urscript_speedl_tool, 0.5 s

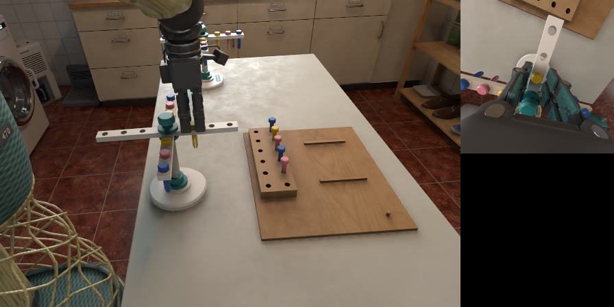R -90 369 593, 1 100 0, 10 0 -100, 30. Base. Camera 573, -2 62 79, 100 2 0

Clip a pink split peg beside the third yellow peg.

speedl(in_tool([0.003, 0.000, -0.055, 0.00, 0.00, 0.00]), a=5)
rq_move(186)
set_base([0.000, 0.000, 0.000])
